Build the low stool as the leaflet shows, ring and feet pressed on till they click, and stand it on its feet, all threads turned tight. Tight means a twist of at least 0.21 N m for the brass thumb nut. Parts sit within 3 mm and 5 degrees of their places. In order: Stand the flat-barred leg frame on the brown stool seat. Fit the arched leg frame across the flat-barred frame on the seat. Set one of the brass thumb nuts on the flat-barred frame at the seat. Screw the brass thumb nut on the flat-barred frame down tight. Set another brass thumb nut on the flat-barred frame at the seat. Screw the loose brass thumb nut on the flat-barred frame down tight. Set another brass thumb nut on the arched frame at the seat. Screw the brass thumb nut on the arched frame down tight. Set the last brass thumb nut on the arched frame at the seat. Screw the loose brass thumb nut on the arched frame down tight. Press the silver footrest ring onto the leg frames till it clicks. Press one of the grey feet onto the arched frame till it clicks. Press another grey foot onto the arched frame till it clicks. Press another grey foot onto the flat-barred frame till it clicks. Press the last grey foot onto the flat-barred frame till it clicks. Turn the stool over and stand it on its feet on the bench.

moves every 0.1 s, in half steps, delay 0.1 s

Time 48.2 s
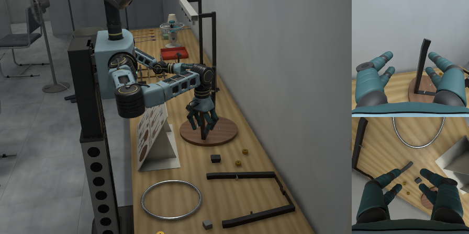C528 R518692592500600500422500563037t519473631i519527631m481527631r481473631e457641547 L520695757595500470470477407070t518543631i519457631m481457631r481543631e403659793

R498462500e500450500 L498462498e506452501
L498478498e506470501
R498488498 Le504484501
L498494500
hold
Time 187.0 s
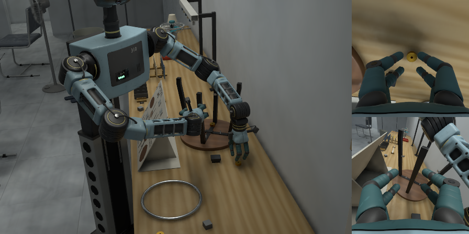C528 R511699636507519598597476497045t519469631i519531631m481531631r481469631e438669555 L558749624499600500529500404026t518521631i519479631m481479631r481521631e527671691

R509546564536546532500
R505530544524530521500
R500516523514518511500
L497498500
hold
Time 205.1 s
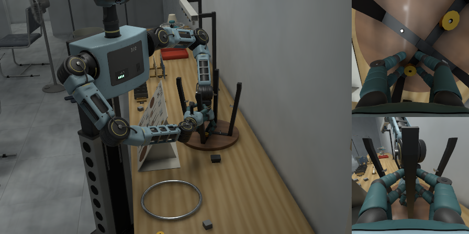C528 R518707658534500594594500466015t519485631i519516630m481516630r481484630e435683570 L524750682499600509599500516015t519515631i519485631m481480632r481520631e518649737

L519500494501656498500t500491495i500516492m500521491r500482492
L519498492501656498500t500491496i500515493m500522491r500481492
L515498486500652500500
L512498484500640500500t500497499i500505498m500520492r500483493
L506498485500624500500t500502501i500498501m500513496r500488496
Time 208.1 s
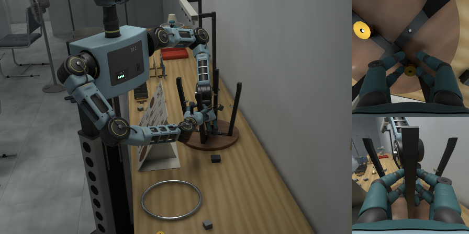C528 R518707658534500594594500466015t519485631i519516630m481516630r481484630e435683570 L529750680509600503541500409022t519519631i519482631m481480631r481521631e518648737

L480498513500348500500m500501500r500499500
L478498509501348498500
L476500505502354501500e502502497
L477500500502364501500t500495500i500505500m500503500r500494500e504502495
L480500497502376501500m500501500r500499500
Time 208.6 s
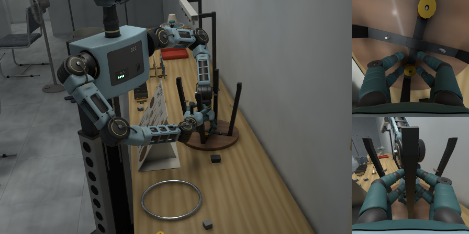C528 R518707658534500594594500466015t519485631i519516630m481516630r481484630e435683570 L525750682501600509600500496024t519520631i519480631m481479632r481521632e518649737

Rm500487495r500513494 L484498495500396500500t500498500i500502500m500502499r500498499
L488498496500432500500t500499499i500503499m500507498r500493498
Lt499495497i500509496m500514495r500487495
Lt499490496i500516493m500520492r500480492
Lt500491496m500521491r500480491
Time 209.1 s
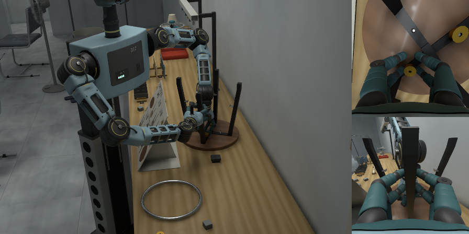C528 R518707658534500594594500466015t519485631i519516630m481516630r481484630e435683570 L523750682495600508587500550009t519514629i519488629m481481631r481518631e518648737

Lt500495498m500520492r500480492
L498498499500502500500t501500500i500501500m500517494r500484494
L504498501500538500500t500506502i500492503m500507498r500494498
L510498503500586500500t500507503i500490504m500505499r500496499
L516498502501626498500t500505502i500492503m500507498r500494498
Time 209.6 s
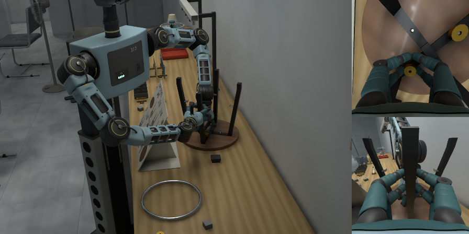C528 R518707658534500594594500466015t519485631i519516630m481516630r481484630e435683570 L523750682496600509591500542002t519511628i519493627m481481631r481518631e518649737

L520498500500646497500t500498499i500503499m500514495r500486495
L521498496500654500500t500492497i500512495m500521492r500480492
L519498492500656500500t500492497i500512494
L517498488500654500500i500508496
L514498485498648499500t500498499i500504498m500520492
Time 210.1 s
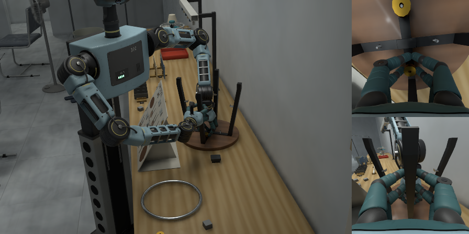C528 R518707658534500594594500466015t519485631i519516630m481516630r481484630e435683570 L528750681505600508584500446000t519509628i519496626m481481631r481517631e519648737

L509498484498632499500t500501500i500501500m500517494r500485494
L505496486500612497500t500506502i500492503m500508497r500493498
L499496494501542498500t500510503i500486505m500501500r500501500
L496498505501460498500t500509503i500485505m500499500r500502500
L490498513500392500500
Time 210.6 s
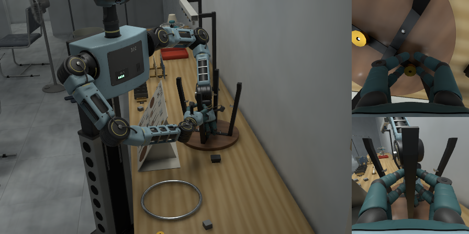C528 R518707658534500594594500466015t519485631i519516630m481516630r481484630e435683570 L529750679509600503529500404012t519516630i519488629m481480631r481520631e519648737

L485498516500358500500
L482498514500348500500
L479498512500346500500i500499500
L476500505500346500500m500502499e502502497
L476500502500344500500t500497500i500504500r500497500e502500497
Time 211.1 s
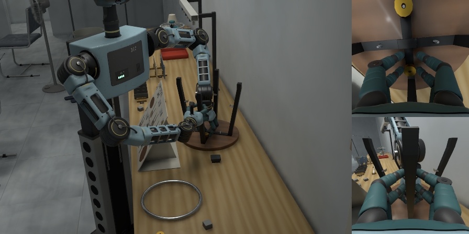C528 R518707658534500594594500466015t519485631i519516630m481516630r481484630e435683570 L527750682503600509595500468023t519519631i519480631m481479631r481520631e518648737

L475498496500342500500t500495500i500505500m500501500r500495500e502500497
L476498495502348501500t500498499i500504499m500505499r500496499
L486498495502420501500t500495498i500509497m500512497r500490497
L500498500502514501500t500492496i500515493m500519493r500484493
L510498503500596500500t500491496i500516493m500521492r500482492
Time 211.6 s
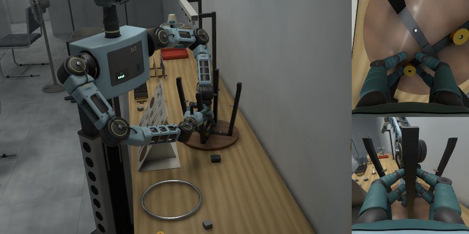C528 R518707658534500594594500466015t519485631i519516630m481516630r481484630e435683570 L523750681495600508585500553011t519514630i519487630m481480631r481518631e518648737

L516498505500638500500i500511494
L519498502500652500500i500505498m500519492
L520498497501654498500t500502501i500497501m500512495r500490496
L519498492500654497500t500507503i500489504m500504499r500498499
L517498488498656499500t500507503
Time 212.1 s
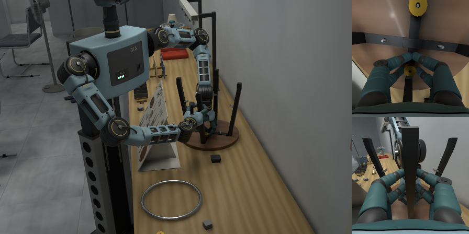C528 R518707658534500594594500466015t519485631i519516630m481516630r481484630e435683570 L527750682503600509594500465000t519510628i519495626m481481631r481518631e519649737

L515498484500656500500t500506502i500491503m500504499r500498499
Rr500512495 L510498483500652500500t500504501i500493502m500502500r500499500
L503498490500580500500t500504501i500494502m500501500r500501500
L497498500498486499500i500495501m500501500
L490498510498404499500m500501500
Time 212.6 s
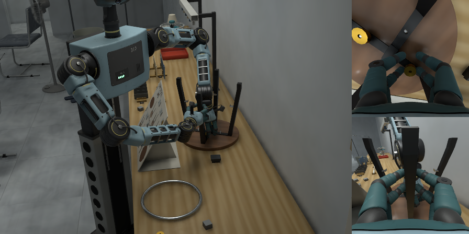C528 R518707658534500594594500466015t519485631i519516630m481516630r481484630e435683570 L529750679509600503532500405019t519518631i519483631m481480631r481520631e519648737

L486498515501362498500
L480498513501350498500
L479498512500348500500
L478500506500352500500r500499500e502500497
L478500503500358500500t500496500i500503500m500502499r500497500
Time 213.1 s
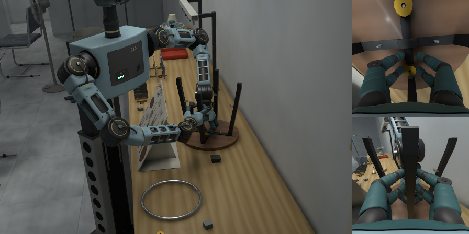C528 R518707658534500594594500466015t519485631i519516630m481516630r481484630e435683570 L527750682504600508595499467023t519519631i519481631m481479632r481520631e518648737

L480498497502368501500t500495500i500504500r500496500
L481498496502382501500t500496500r500496500
L485498494502414501500t500499499i500502499m500506498r500496499
L490500497500450500500t500496497i500508497m500513496r500490496
Lt500491496i500514494m500519493r500483493
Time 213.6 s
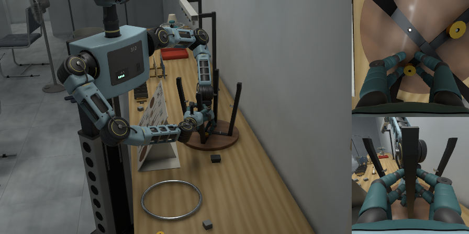C528 R518707658534500594594500466015t519485631i519516630m481516630r481484630e435683570 L523750682496600509589500546014t519515631i519484630m481480631r481519631e518649737

Lt500491496i500515493m500520492r500481492
Li500510495
Li500505498
L500498500500518500500t500503502i500497502m500512497r500490497
L506498502500562500500t500507503i500490504m500504499r500497499
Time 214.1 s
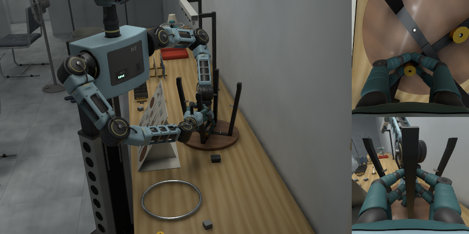C528 R518707658534500594594500466015t519485631i519516630m481516630r481484630e435683570 L523750682495600508586500550000t519508627i519495626m481481630r481518631e518649737

L512498504500608500500
L518500503500638500500t500501500i500498501m500510497r500491497
L520500500501652498500t500494497i500509496m500518494r500484494
L519500494501656498500t500491496i500513494m500520492r500481492
L517498490501656498500t500494497i500510495
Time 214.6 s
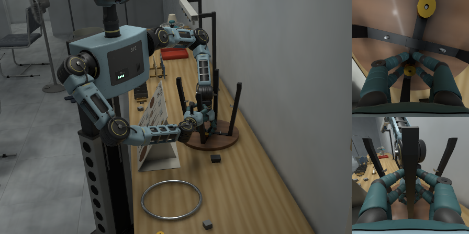C528 R518707658534500594594500466015t519485631i519516630m481516630r481484630e435683570 L526750682502600509597500476001t519510628i519492627m481481631r481518631e518648737

L515498486500650500500t500497499i500505498
L511498486500640500500t500498500i500503499m500518493r500483493
L508498486498624499500t500503501i500497501m500512496r500489496
L503498490498582499500t500509503i500489504m500503499r500498499
L497498500500500497500t500511503i500486504m500499500r500502500
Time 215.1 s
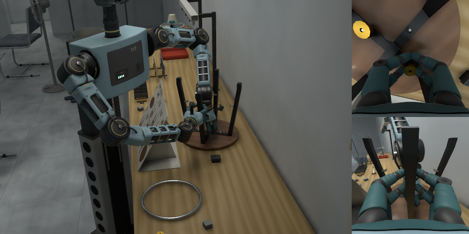C528 R518707658534500594594500466015t519485631i519516630m481516630r481484630e435683570 L529750679509600503535500406000t519509628i519494627m481481631r481518631e519648737

L493498510501424498500i500488504r500501501
L489498514500372500500
L484498515500352500500
L480498513500346500500r500499500
L477500508500346500500m500502500e502502497
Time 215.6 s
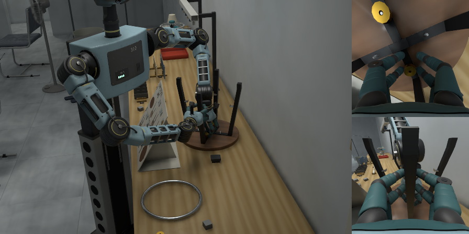C528 R518707658534500594594500466015t519485631i519516630m481516630r481484630e435683570 L528750681506600507580500440022t519519631i519481631m481479631r481521632e518648737

L476500505500344500500i500499500e501502498
L476500499502344501500t500496500i500504500m500500501r500494499e504502495
L476498495502342501500m500501500r500498499
L480498493502378501500
L492498497500466500500t500499499i500503499m500507498r500495498
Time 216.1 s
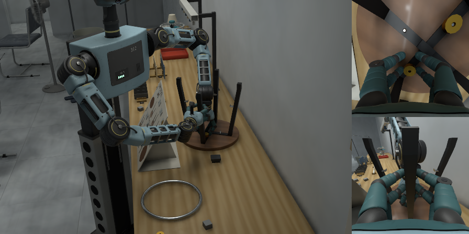C528 R518707658534500594594500466015t519485631i519516630m481516630r481484630e435683570 L523750682496600509591500541016t519516631i519484631m481478632r481519631e518649737

L505498504500558500500t500496498i500509496m500513495r500488496
L514498505500620500500t500492496i500515493m500520492r500481493
L518498503500646500500t500492496i500515493m500520492r500480492
L518498499501654498500i500509495
L519498494501654498500t500499500i500502499m500517493r500483493
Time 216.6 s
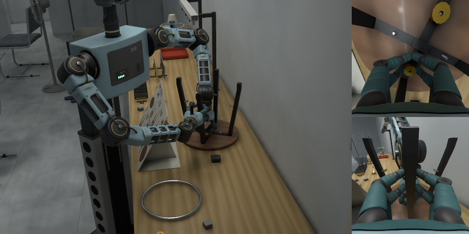C528 R518707658534500594594500466015t519485631i519516630m481516630r481484630e435683570 L525750682499600509600500508000t519509627i519496626m481481631r481518631e519649737

L517498490500656500500t500505503i500492504m500507498r500493498
L515498486500656500500t500507503i500490504m500505499r500495499
L512498484500658500500t500507502i500489504m500503499r500497499
L508498486498622499500t500506502i500490503m500501500r500500499
L499498494498534499500t500505501i500492502m500499500r500501500
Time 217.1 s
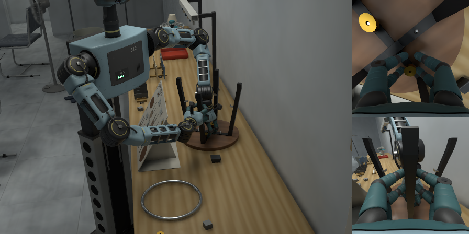C528 R518707658534500594594500466015t519485631i519516630m481516630r481484630e435683570 L529750680508600505545500411013t519516630i519487629m481480631r481519631e519648737

L492498507500444500500t500503501
L488498513500380500500
L484498515501354498500m500501500
L480498513501346498500
L478498509501348498500
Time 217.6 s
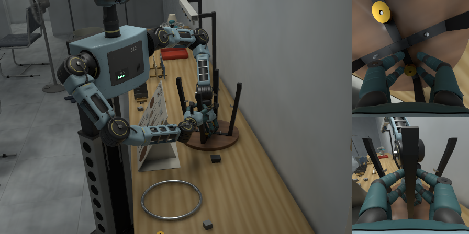C528 R518707658534500594594500466015t519485631i519516630m481516630r481484630e435683570 L528750681506600507580500440023t519520631i519481631m481479631r481521631e518648737

L478500503500354500500
L478500499500364500500t500495500i500504500m500503500r500494500e502502497
L481500496500376500500t500497499i500505499m500506498r500494498e503498500
L485498494500396500500t500493498i500511497m500513496r500487496
L488498496502432501500t500491495i500516493m500520492r500482492
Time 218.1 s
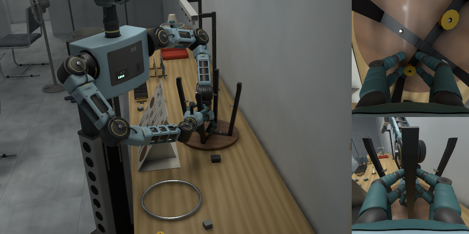C528 R518707658534500594594500466015t519485631i519516630m481516630r481484630e435683570 L524750682498600509597500523018t519517631i519483631m481479632r481519632e518649737

Lt500491496i500515493m500520492r500481492
Li500510495
L497498500500496500500i500504498
Lt500503502i500497502m500512496r500489496
Lt500508503i500489504m500504499r500497499
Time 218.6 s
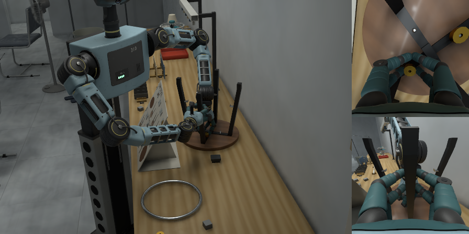C528 R518707658534500594594500466015t519485631i519516630m481516630r481484630e435683570 L523750682495599509586500551000t519509627i519496625m481481631r481517631e518649737

L498498499500504500500
L502498501498540499500t500501500i500497501m500510497r500491497
L508498503498588499500t500493498i500508497m500518494r500484494
L515498504498628499500t500491497i500513495m500520492r500481492
Rr500512496 L517498500500650500500
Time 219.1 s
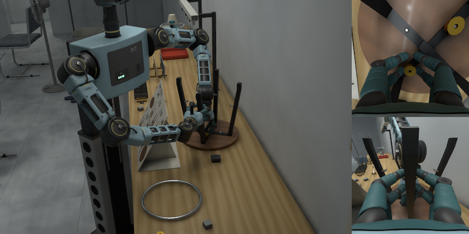C528 R518707658534500594594500466015t519485631i519516630m481516630r481484630e435683570 L524750682497600509596500527003t519511628i519492627m481481631r481518631e518649737

L520498497500656500500i500505497
L519498492500658500500t500503501i500497501m500512496r500488496
L517496488498654499500t500508503i500489504m500504499r500496499
L514496485498648499500
L509498484498632499500i500491503m500503499r500497499
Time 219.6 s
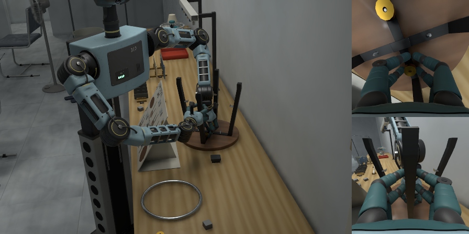C528 R518707658534500594594500466015t519485631i519516630m481516630r481484630e435683570 L528750681506600506571500429006t519513629i519491628m481480631r481519631e519648737

L505498484501612498500t500504501i500493502m500502499r500499499
L500498493501542498500t500504501i500494502m500500499r500501500
L495498504500460500500m500500499
L490498513500392500500i500497501m500501500
L485498516500358500500
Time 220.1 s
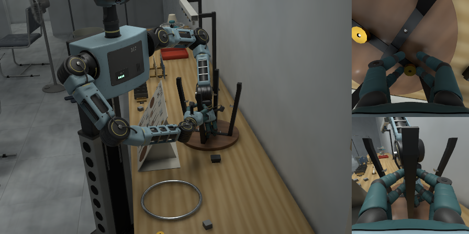C528 R518707658534500594594500466015t519485631i519516630m481516630r481484630e435683570 L529750679508600504540500408022t519520631i519481631m481479631r481520631e519648737

L481498516500348500500
L479498512501346498500
L477498508501346498500r500499500e502500497
L476498502500344500500t500496500i500504500m500505500r500496500
L475500496500342500500t500495500i500505500m500501500r500495500
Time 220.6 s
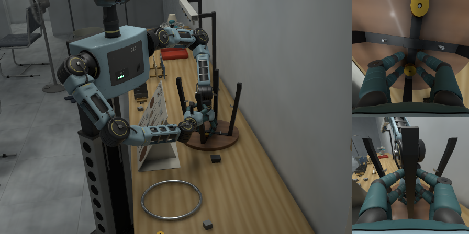C528 R518707658534500594594500466015t519485631i519516630m481516630r481484630e435683570 L525750682501600509599500488023t519520631i519481631m481479631r481521631e518649737

L478500493500348500500t500497499i500504499m500505499r500496499
L486500495502420501500t500495497i500508496m500511496r500490496
L498498499502514501500t500492496i500514494m500518493r500483493
L510498503500596500500t500491496i500515493m500520492r500481492
L516498505500638500500
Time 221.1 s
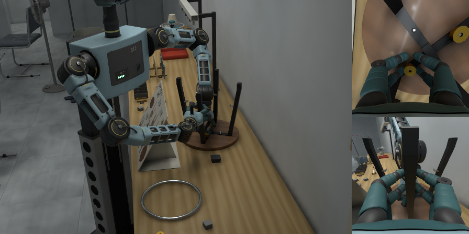C528 R518707658534500594594500466015t519485631i519516630m481516630r481484630e435683570 L523750682496600508590500544002t519511628i519492627m481481631r481518631e518649737

L519498502500652500500i500505497m500519492
L520498497500654500500t500502501i500497501m500512496r500488496
L519496492500654500500t500507503i500490504m500504499r500497499
L517496488500656500500
L513498482498658499500t500506502i500492503m500503499r500497499
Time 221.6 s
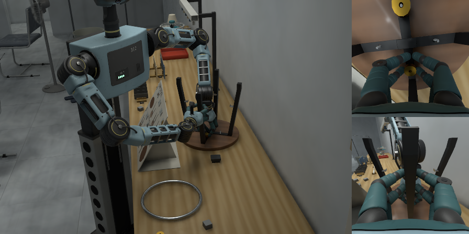C528 R518707658534500594594500466015t519485631i519516630m481516630r481484630e435683570 L527750681504600508584501446005t519512629i519491628m481481631r481519631e518648737

L510498480498652499500t500504501i500493502m500502499r500499499
L503498490498580499500t500504501i500493502m500500499r500501500
L496498502501486498500m500500499
L489498512501404498500t500502500m500501500
L485498516500362500500
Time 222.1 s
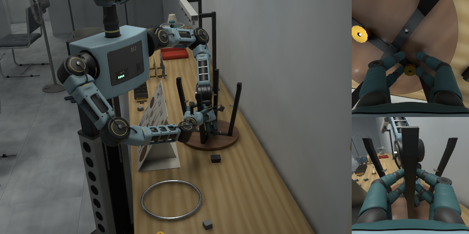C528 R518707658534500594594500466015t519485631i519516630m481516630r481484630e435683570 L529750679508600504541500409021t519519631i519482631m481479631r481520631e518648737

L482498514500348500500t500501500
L479498512500348500500r500499500e502500497
L478498506501352498500
L479498502501358498500t500497500i500504500m500505500r500496500
L478500499500368500500t500495500m500501500r500499500
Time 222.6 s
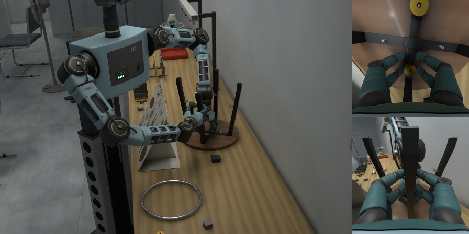C528 R518707658534500594594500466015t519485631i519516630m481516630r481484630e435683570 L526750682502600509599500486023t519520631i519481631m481479631r481520631e518648737

L481500496500382500500t500499500i500501500m500502500r500498500
L486500495502414501500t500498499i500505498m500508497r500492498
L491498496502450501500t500494497i500511495m500516494r500485494
Lt500489495i500518492m500522491r500479491
L496498499i500514494
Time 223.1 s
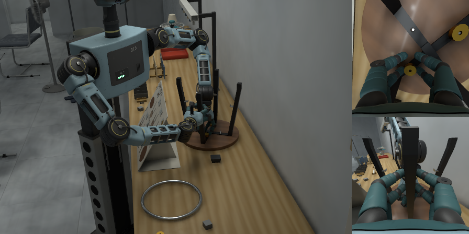C528 R518707658534500594594500466015t519485631i519516630m481516630r481484630e435683570 L523750681496600508587500549008t519513629i519489629m481481631r481519631e518649737

Lt500496498i500508496m500520492
Lt500499500i500502499m500518493r500482493
L500498500498518499500t500506502i500493503m500508497r500492497
L505498504498562499500t500507503i500490504m500505499r500496499
L511498506498606499500i500492503m500506498r500494498
L516498505500638500500t500498499i500503499m500514495r500486495
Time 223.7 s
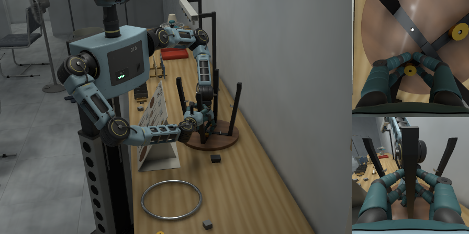C528 R518707658534500594594500466015t519485631i519516630m481516630r481484630e435683570 L523750682496600508591500541005t519513629i519492628m481481631r481520631e518649737

L518498499500652500500t500491497i500512495m500521492r500479492
L519498494500656500500m500520492
L517498490500656500500t500495498
L515498486500650500500t500499499i500502499m500518493r500482493
L512498484501640498500t500501500i500499500m500515494r500485494
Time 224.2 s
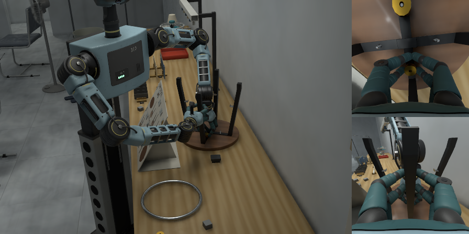C528 R518707658534500594594500466015t519485631i519516630m481516630r481484630e435683570 L527750682504600508589500455000t519509628i519496626m481481631r481519631e518648737

L506498485500624497500t500504502i500494502m500510497r500490497
L503498490498582499500t500508503i500488504m500503499r500497499
L497498500500500500500t500509503i500486505m500499500r500501500
L493498510500424500500t500507502
L489498514500372500500i500493502
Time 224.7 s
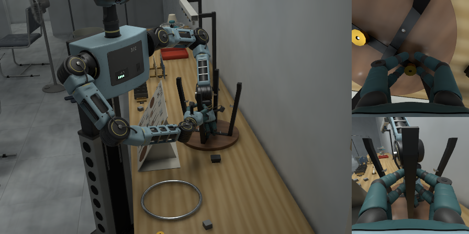C528 R518707658534500594594500466015t519485631i519516630m481516630r481484630e435683570 L529750679508600503529500404013t519516630i519487629m481480631r481520631e518648737

L484498515500352500500r500499500
L480498513500346500500e502500497
L478498509501346498500
L476498505501344498500
L474498501500344500500t500495500i500505500m500505500
